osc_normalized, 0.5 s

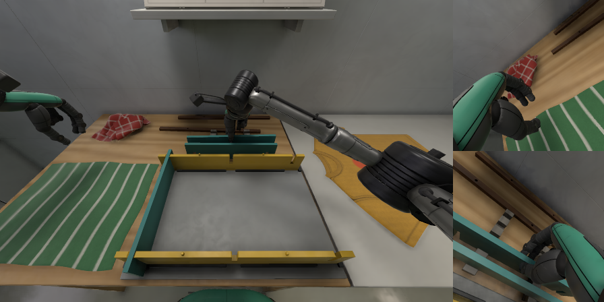R 599 -14 859, -8 1 -100, 100 0 -8, 5, tips 15 38 124, 24 57 126, 6 58 125, -10 40 64, -21 39 57. L 501 405 950, -1 0 -100, -100 1 1, 30, tips 15 -24 125, 24 -69 125, 6 -69 126, -10 -40 66, -21 -39 59. Base. Head 0 31. Camera 194 0 1199, 70 0 -71, 0 -100 0

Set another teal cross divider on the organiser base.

[-0.058, 0.001, 0.604, 0.002, -0.002, 0.041, 1.00, 0.000, 0.000, 0.000, 0.000, -0.006, 0.000, 0.001, -0.006, 0.000, 0.001, -0.001, -0.026, 0.000, 0.001, -0.018, 0.000, 0.000, 0.000, 0.000, 0.000, 0.000, 0.38, 0.000, 0.000, 0.000, 0.000, 0.000, 0.000, 0.000, 0.000, 0.000, 0.000, 0.000, 0.000, 0.000, 0.000, 0.000, 0.000, 0.000, 0.000, 0.000, 0.000]
